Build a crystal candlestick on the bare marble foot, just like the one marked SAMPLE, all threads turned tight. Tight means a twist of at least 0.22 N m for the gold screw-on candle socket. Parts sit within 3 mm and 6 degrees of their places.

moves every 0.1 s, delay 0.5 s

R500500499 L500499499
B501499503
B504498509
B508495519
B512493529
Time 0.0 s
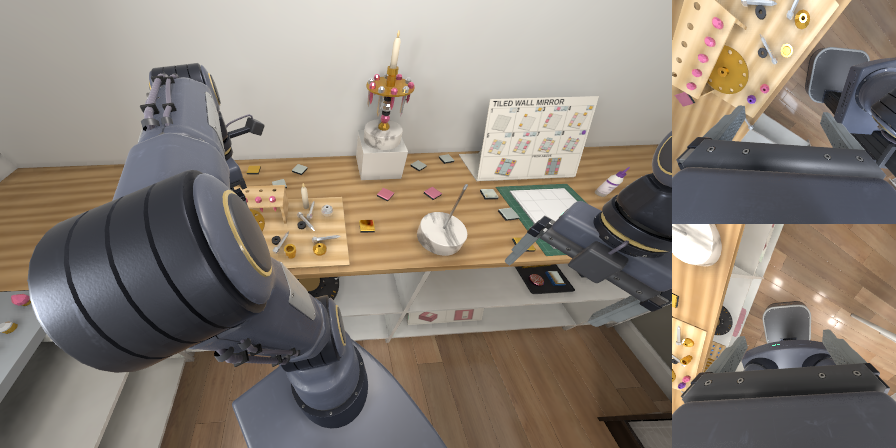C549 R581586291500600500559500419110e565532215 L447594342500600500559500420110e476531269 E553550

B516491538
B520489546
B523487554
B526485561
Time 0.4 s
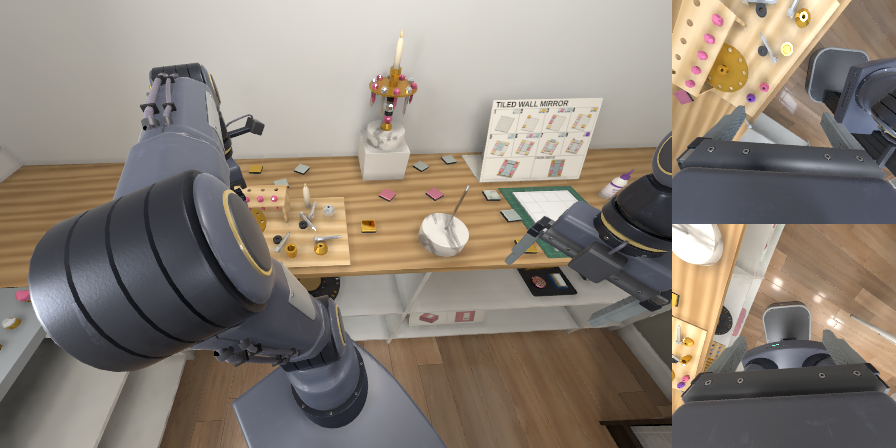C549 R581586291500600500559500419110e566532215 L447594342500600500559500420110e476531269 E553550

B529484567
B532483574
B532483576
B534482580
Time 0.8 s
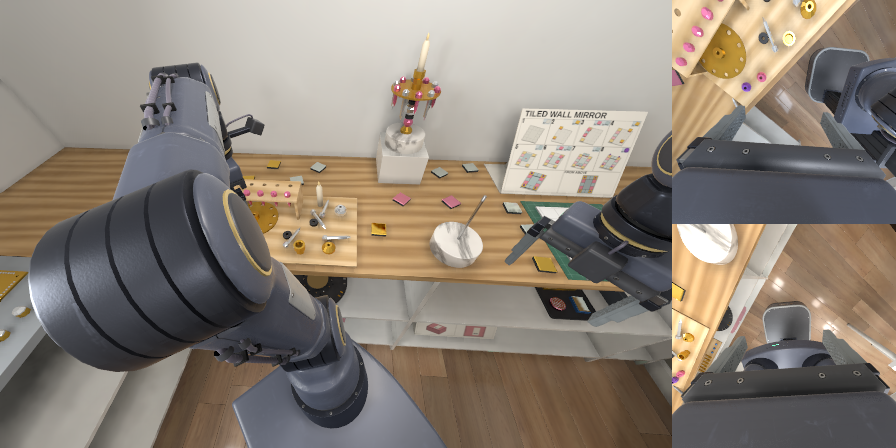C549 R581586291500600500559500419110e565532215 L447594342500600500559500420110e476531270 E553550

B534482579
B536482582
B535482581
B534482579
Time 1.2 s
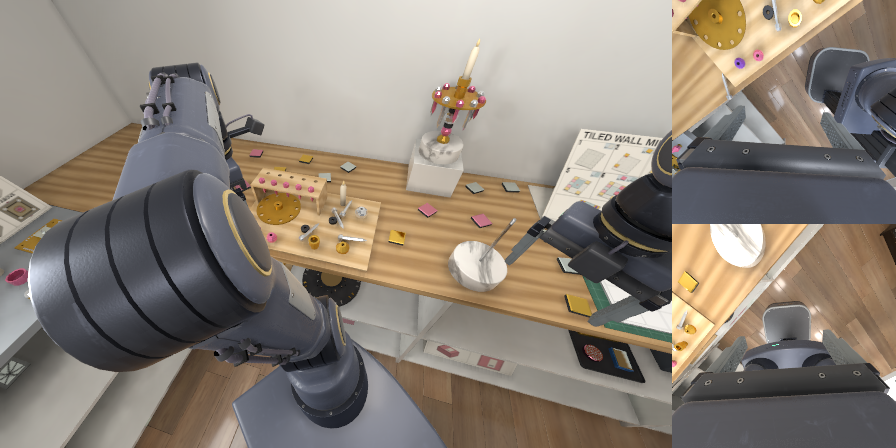C549 R581586292500600500559500419110e565532215 L447594342500600500559500420110e476531270 E553550

R499499499 L499500499 B532483576
B530484570
B529484567
B526486560
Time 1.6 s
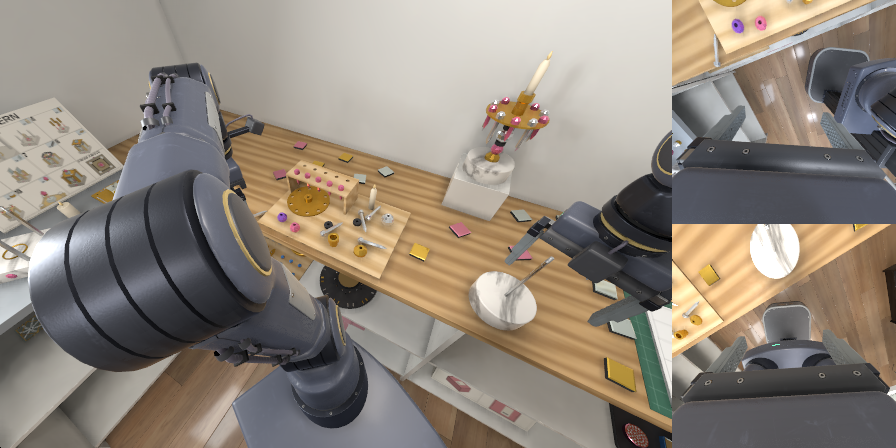C549 R581586291500600500559500419110e562532213 L447594342500600500559500420110e475531270 E553550

B523488553
B519489545
B515491537
B511493528
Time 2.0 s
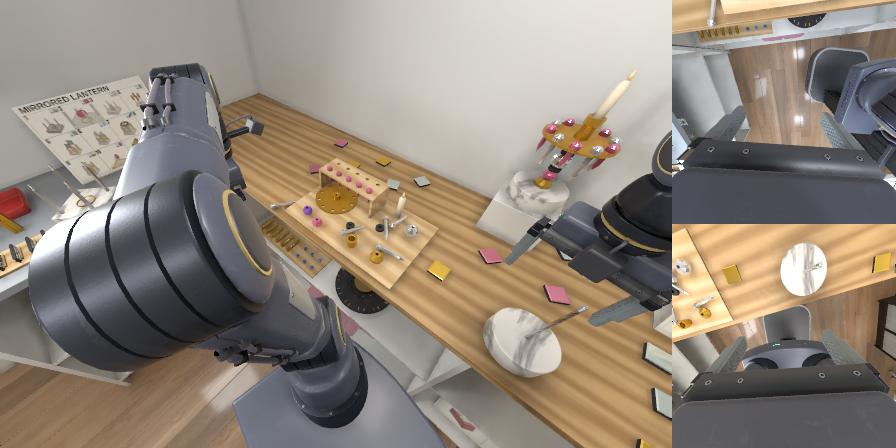C549 R581586291500600500559500419110e563532214 L447594342500600500559500420110e475531270 E553550

B507496518
B504498509
hold
hold
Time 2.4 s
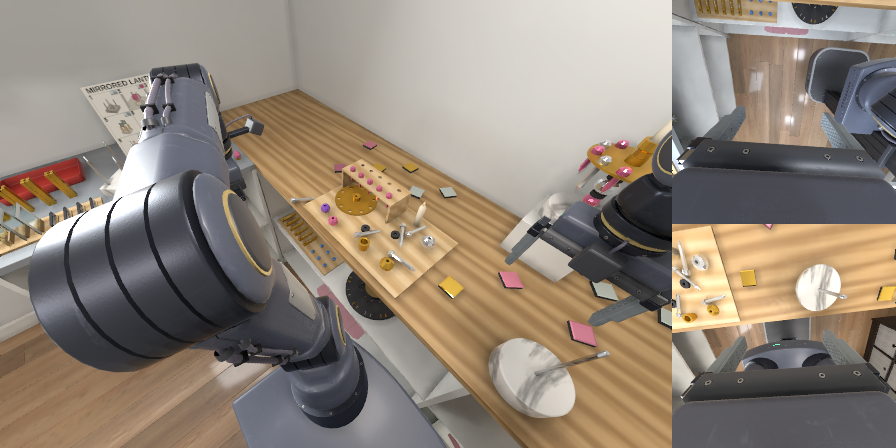C549 R581586291500600500559500419110e565532215 L447594342500600500559500420110e475531269 E553550

hold
E489500
E463500
E429499
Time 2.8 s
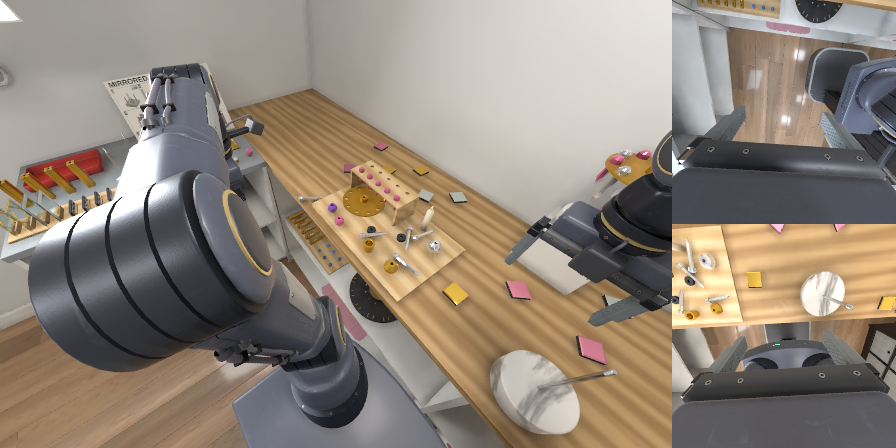C549 R581586291500600500559500419110e565532215 L447594342500600500559500420110e476531269 E553550

E398499
E380498
E378499
E392499
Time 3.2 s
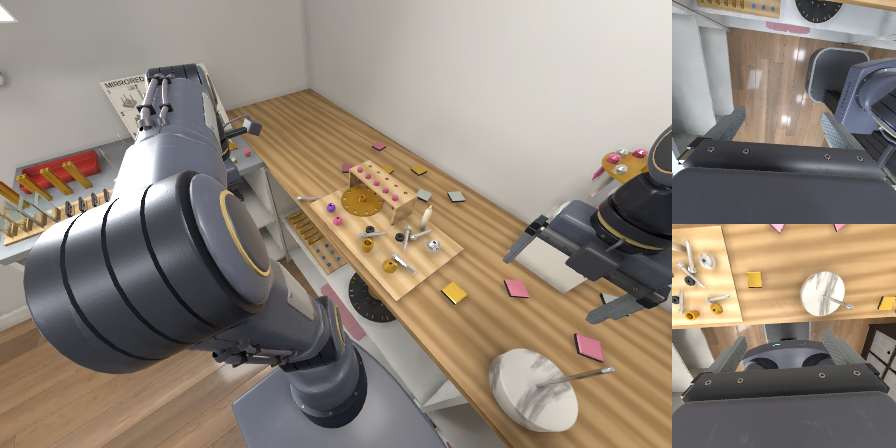C549 R578586295500600500563500422110e566532218 L442594339500600500563500422110e474531268 E551550

E422499
hold
hold
hold
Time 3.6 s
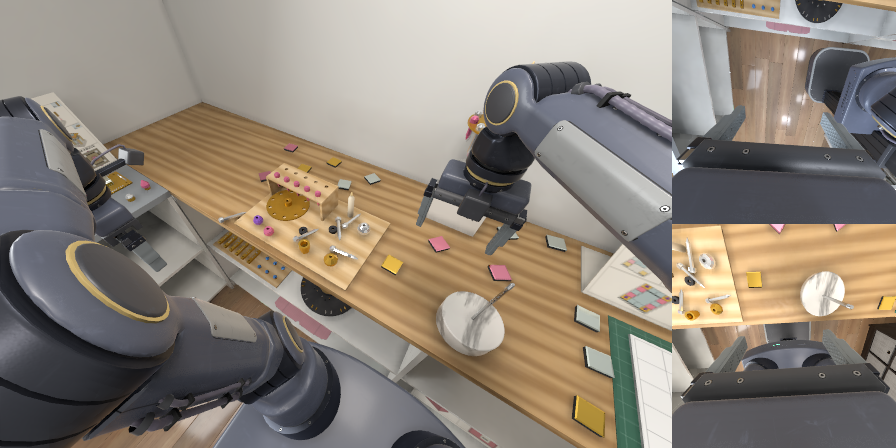C549 R540586324500600500591500459110e564532249 L399594301500600500591500459110e460531253 E524549

hold
hold
hold
hold
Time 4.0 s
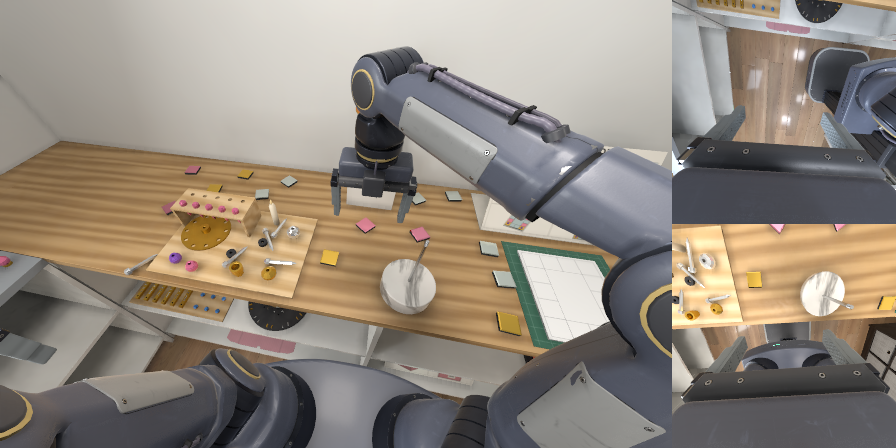C549 R514586331500600500599500485110e557532266 L384594272500600500599500485110e455532241 E508549

R509499493500503500500 L492493501
R520498485500507500500 L482485502
R534497475500511500500 L469476504
R545497467500515500500 L459469506
R551496463500518500500 L455466507
R553496461500519500500 L456467507
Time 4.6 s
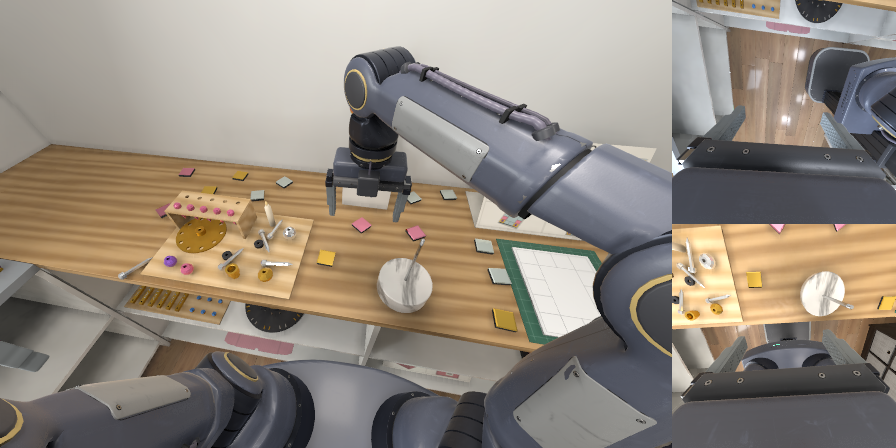C549 R514586331500600500599500485110e558532265 L383594272500600500599500486110e454531242 E508549

R555496459500519500500 L465474506
R554497460499519500500 L478484503
R556497460499519499500 L490491501
R556496460499519499500
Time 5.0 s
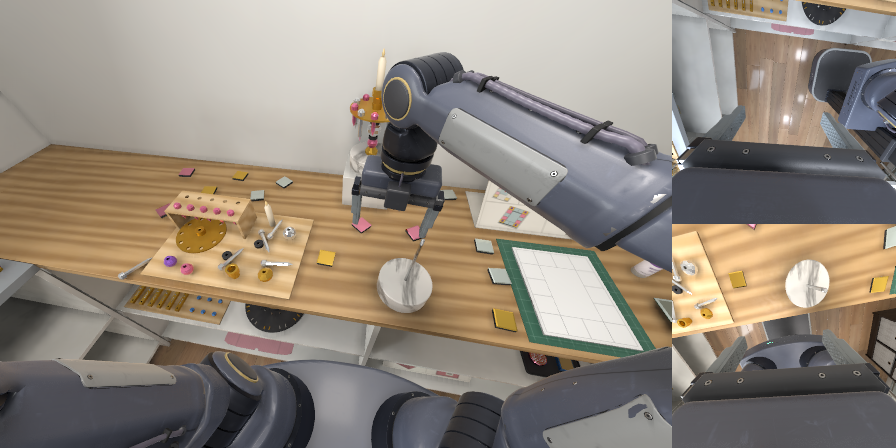C549 R532585317500600500593500464110e572532251 L366581275500600500599500486110e440531251 E508549

R554496461500519500500
R554497460500519500500e523529459 L500500499
R555496460499519499500e517529461
R555496460499519499500e504524460
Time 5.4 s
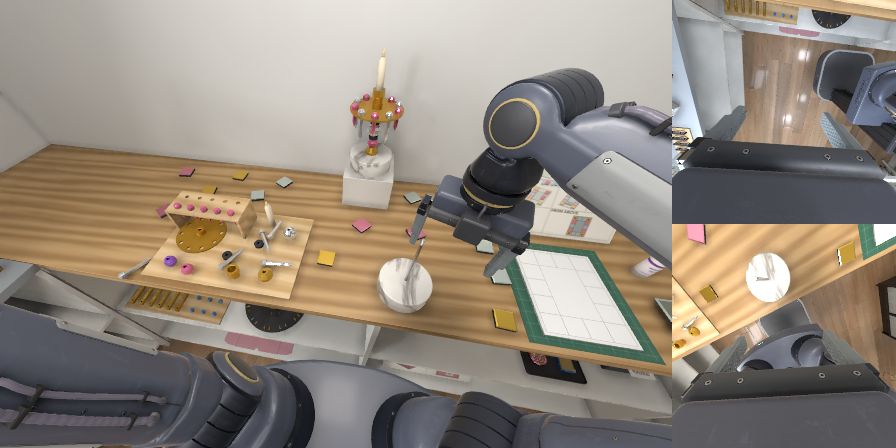C549 R553584302499600500581501441110e590539231 L355573277500600500599500486110e429533261 E508549

R554497461499519499500e483513458
R554496460499519499500e469505461
R554495460500519499500e464500469
R554496462500518499500e466496480
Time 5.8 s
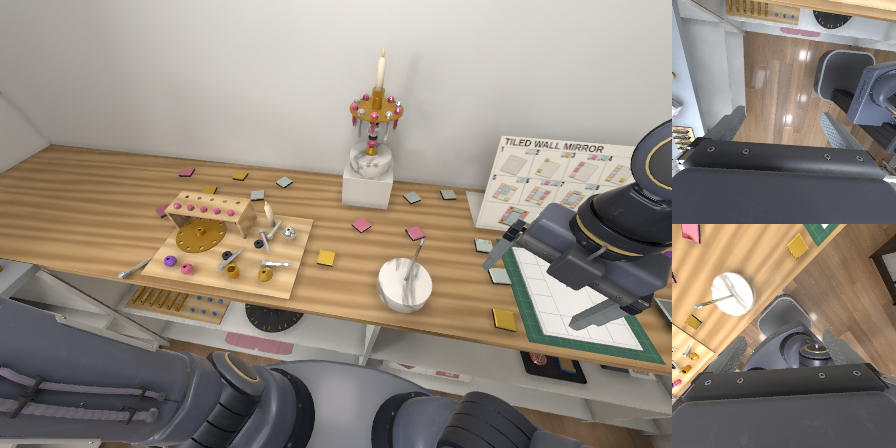C549 R576583285499600501561501421110e599552213 L355573277500600500599500486110e428533261 E508549

R552497463499518500500e464488491
R549497465499517499500e462480503
R537497474499513499500e470480509
R524497483499508499500e482485511
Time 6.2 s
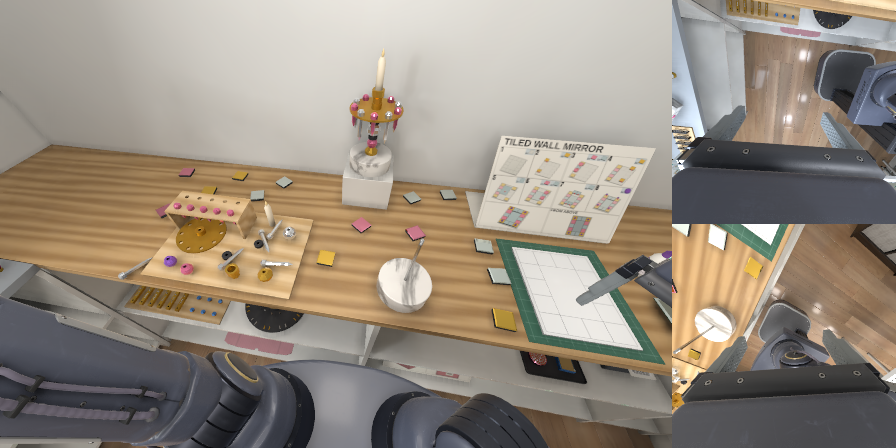C549 R599581268499600500536501407110e589556196 L355573277500600500599500486110e428533261 E508549

R513498492499504499500e491492507
Re496497502
R502500500500500499500
R501500500
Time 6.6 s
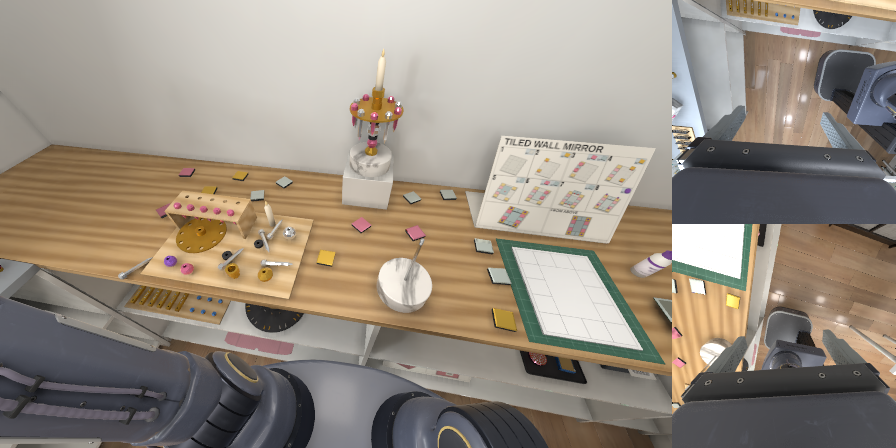C549 R620580252499600500512501401110e575549196 L355573277500600500599500486110e428533261 E508549

hold
hold
L501499500
L501498500
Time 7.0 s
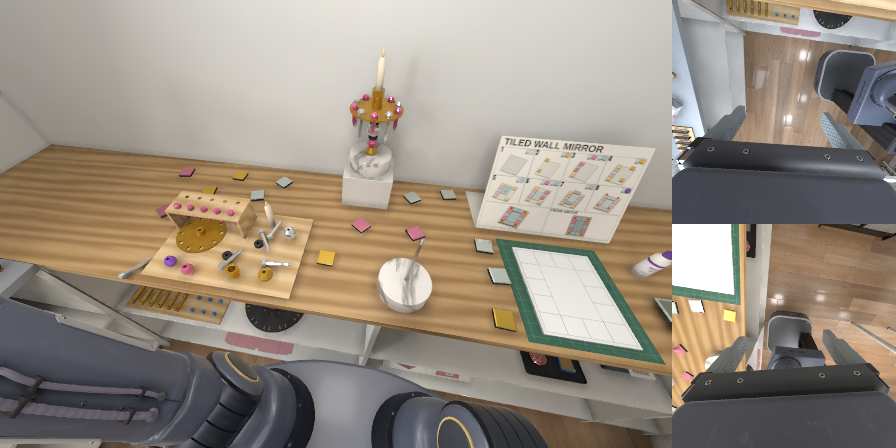C549 R624580249500600500506500400110e573547197 L355573277500600500599500486110e428533261 E508549

L501498501500500501500
L501498501e500501494
L501498500e499501493
Le498501493
L500499500
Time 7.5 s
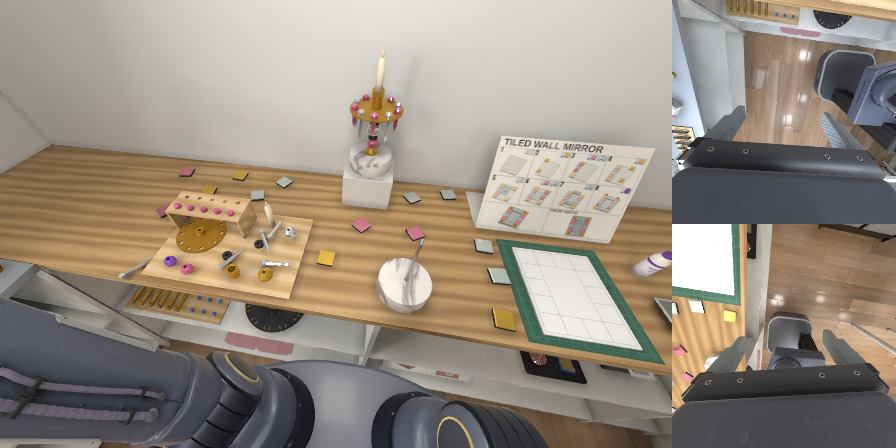C549 R624580249500600500507500400110e573547197 L355572277500600500599500486110e429533261 E508549

Le498501493
L500500500
L499501500e497501493
L499502500e496502494
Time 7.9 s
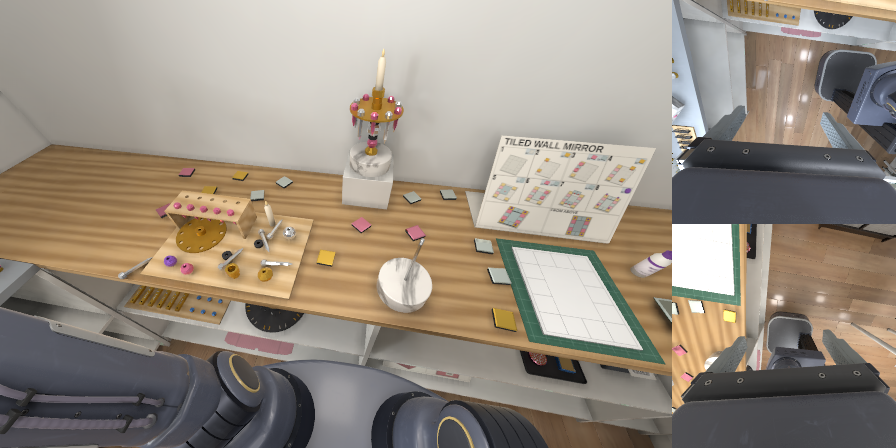C549 R624580249500600500507500400110e573547197 L355572277499600500599501486110e428533258 E508549

L499502501500500499500e496502495
hold
hold
L500500500
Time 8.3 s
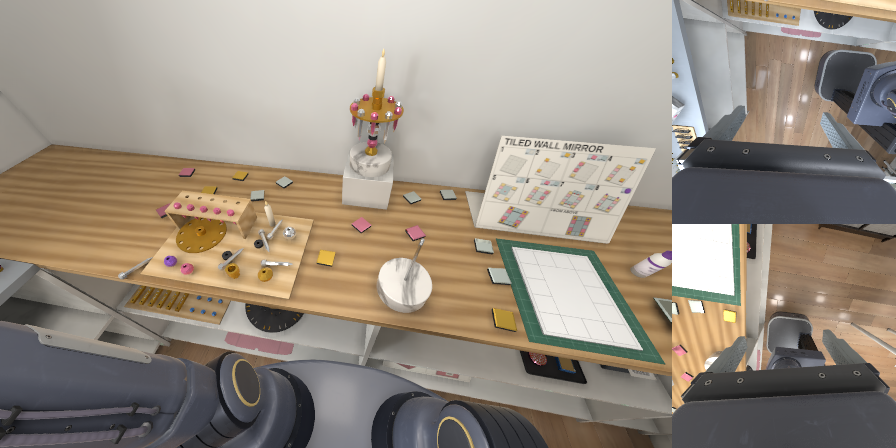C549 R624580249500600500507500400110e573547197 L355572277499600500599501486110e427533256 E508549

hold
hold
L503506509500500500460
L506513520500499500460
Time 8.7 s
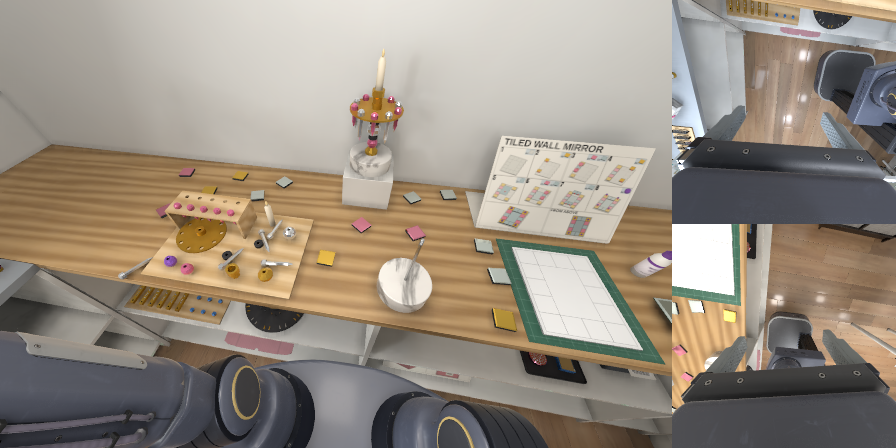C549 R624580249500600500507500400110e573547197 L354573277500600500599500486110e426534254 E508549

L510521533499498500460
L513528545499497500500
L515531551499497501500
L518533553498497500460
L521535552497497500473
L523535549497497500500
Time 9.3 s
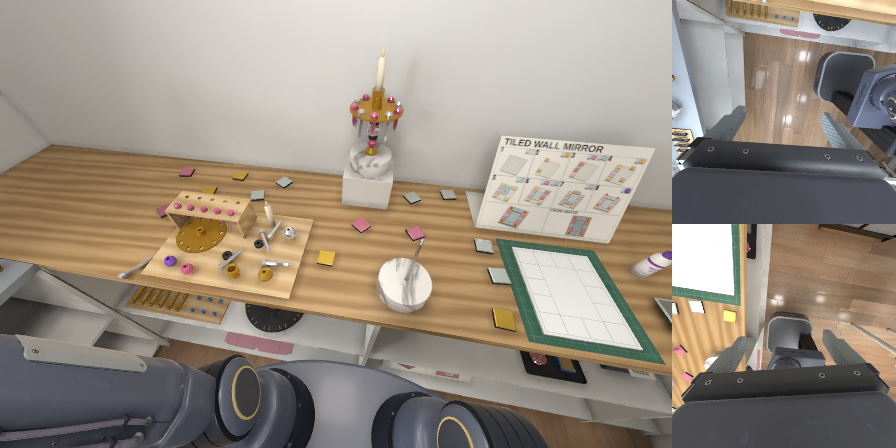C549 R624580249500600500507500400110e573547198 L356577283500600500599500487110e426534254 E508549

L527536545496497501500
L532536542494497501500
L536536537493497500500
L541537534491496500500
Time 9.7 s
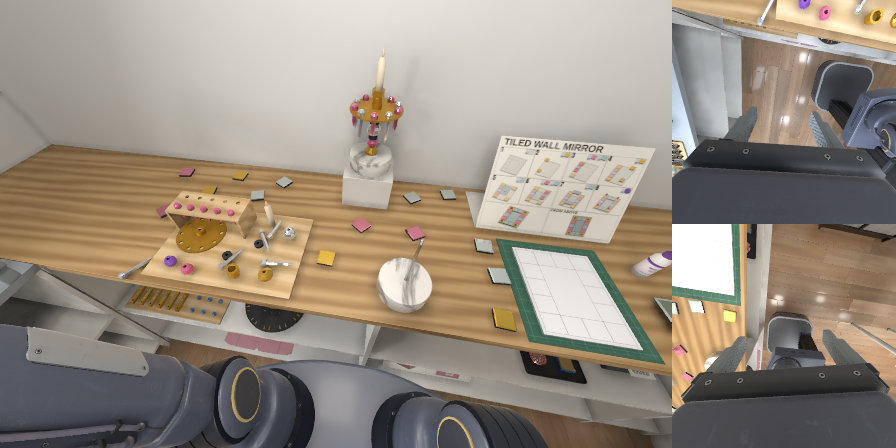C549 R624580249500600500507500400110e573547197 L363591304500600496600500492062e425534260 E508549

L545536528489496500500
L549535524488497500500
L552534518487497499500
L553532512486497499500e516510540
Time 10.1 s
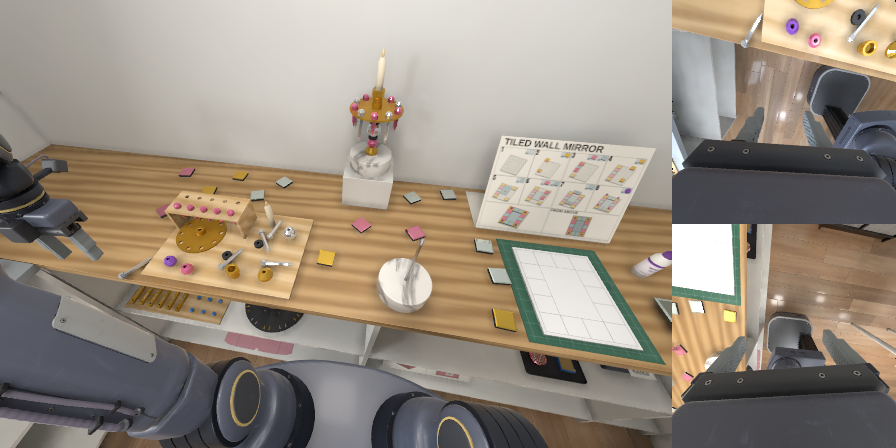C549 R624580249500600500507500400110e573547197 L376607324499599488600500496056e424535272 E508549

L555531507485497499500
L557530504485497499500
L559530502484497499500
L558528500483497498500
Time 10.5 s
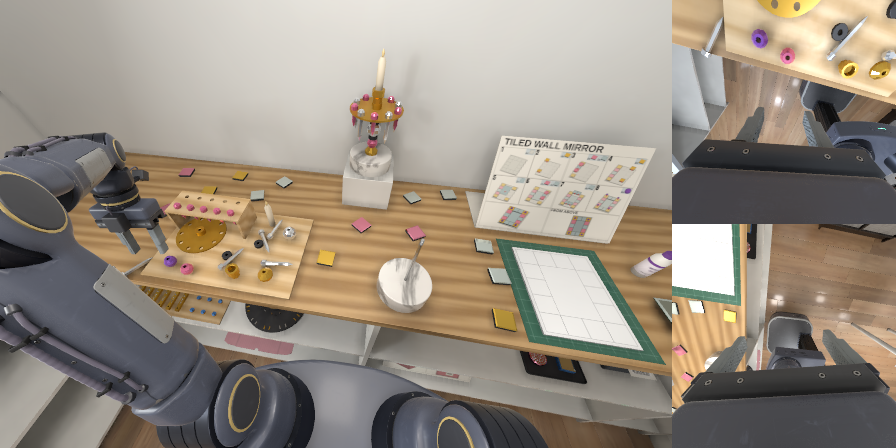C549 R624580249500600500507500400110e573547197 L396623335500596471600501501056e427539288 E508549

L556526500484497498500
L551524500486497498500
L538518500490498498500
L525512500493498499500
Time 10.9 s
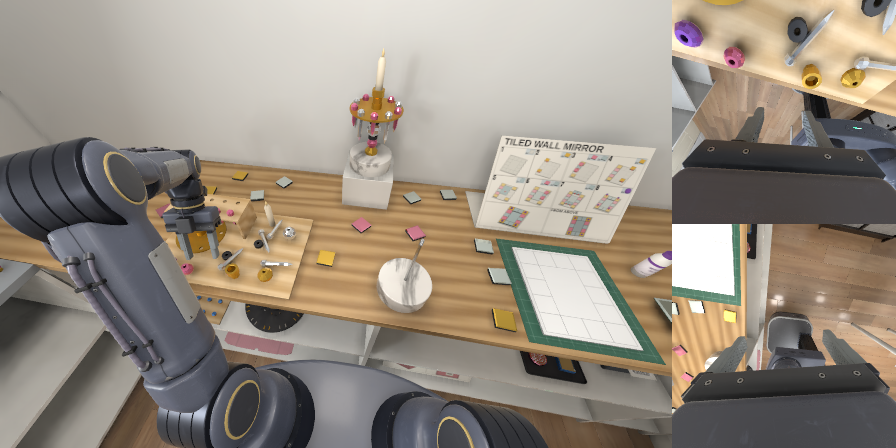C549 R624580249500600500507500400110e572547197 L420636338503587450600501506056e436545306 E508549

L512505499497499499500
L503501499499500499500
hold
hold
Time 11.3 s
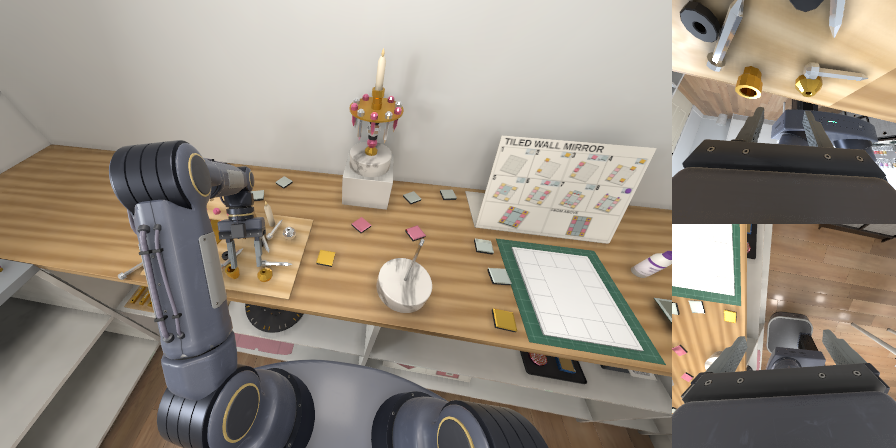C549 R624580249500600500507500400110e572547197 L445648338507572431599500510056e445555320 E508549

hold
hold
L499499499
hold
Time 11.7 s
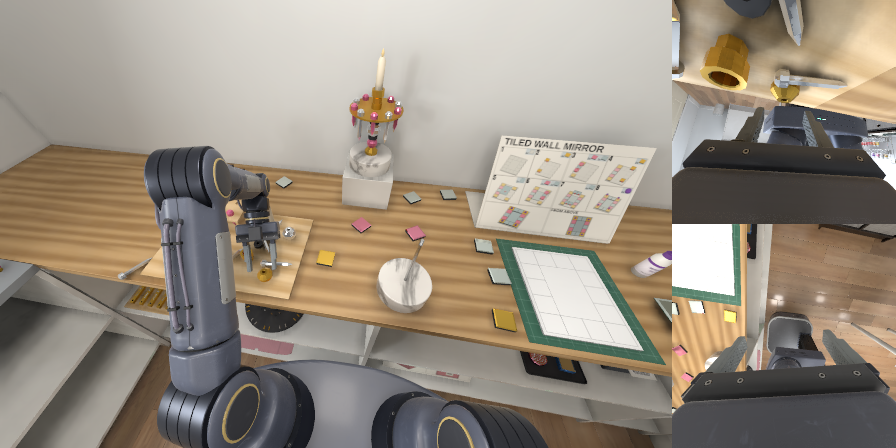C549 R624580249500600500507500400110e572547197 L448650338508569428599500511056e446557322 E508549

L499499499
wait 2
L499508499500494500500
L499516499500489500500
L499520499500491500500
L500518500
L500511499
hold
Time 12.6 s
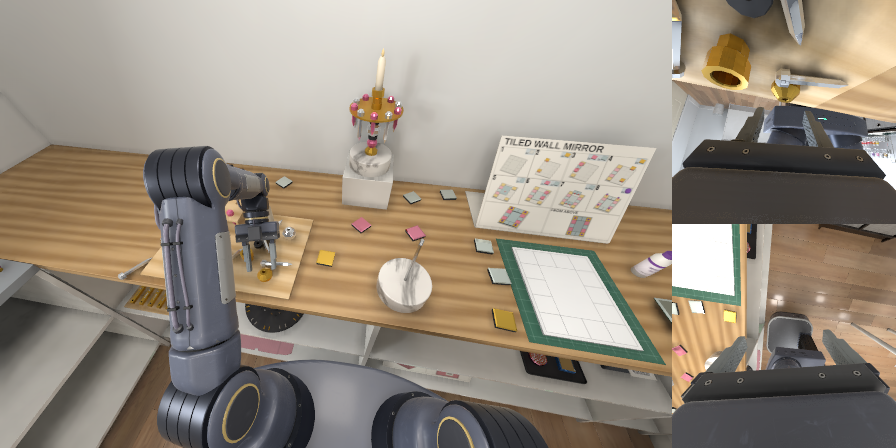C549 R624580249500600500507500400110e572547197 L448650338509569428599500512056e445558322 E508549

hold
hold
L500499499500500500481
hold
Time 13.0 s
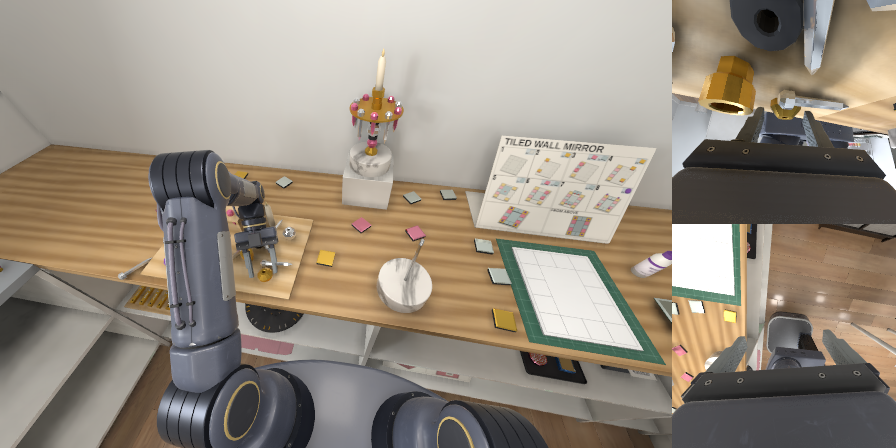C549 R624580249500600500507500400110e572547197 L448658338516569430598500522056e444561325 E508549

hold
L499500500
hold
hold
hold
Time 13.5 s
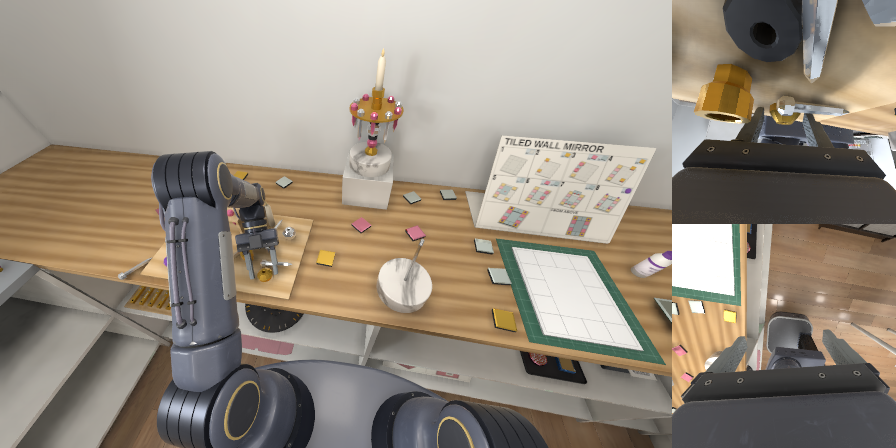C549 R624580249500600500507500400110e572547197 L448658338516569430598500522056e444561325 E508549

L500500499501500500493
L500500499501500500504
hold
hold
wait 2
